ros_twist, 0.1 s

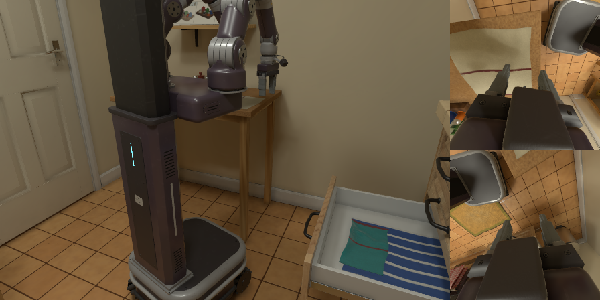R 431 -93 880, -1 0 -100, 100 0 -1, 60. L 435 97 880, 0 0 -100, -100 1 0, 61. Base. Camera -694 -854 1167, 69 62 -38, 66 -75 -2

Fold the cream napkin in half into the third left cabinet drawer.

right_twist: {linear: {x: 0.000, y: 0.000, z: 0.000}, angular: {x: 0.00, y: 0.00, z: 0.00}}
right_gripper: {position: 0.060}
left_twist: {linear: {x: 0.000, y: 0.000, z: 0.000}, angular: {x: 0.00, y: 0.00, z: 0.00}}
left_gripper: {position: 0.061}
cmd_vel: {linear: {x: -0.007, y: 0.023}, angular: {z: 0.46}}
